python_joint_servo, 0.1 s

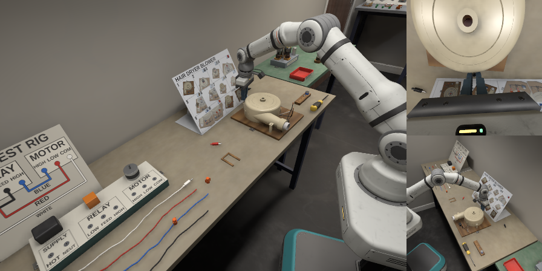R joints 40 54 67 0 58 -25, 585 -438 87, 1 0 -100, 26 97 0, 8. Torso joints 555. Base. Camera 395 580 701, 31 -70 -64, -94 -33 -8
arm.servo_j([0.697, 0.942, 1.172, 0.006, 1.018, -0.439])
arm.gripper.move(0.008)
torso.move(0.555)
base.move(0.000, 0.000, 0.000)

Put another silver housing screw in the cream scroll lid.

arm.servo_j([0.697, 0.948, 1.175, 0.006, 1.007, -0.439])
arm.gripper.move(0.000)
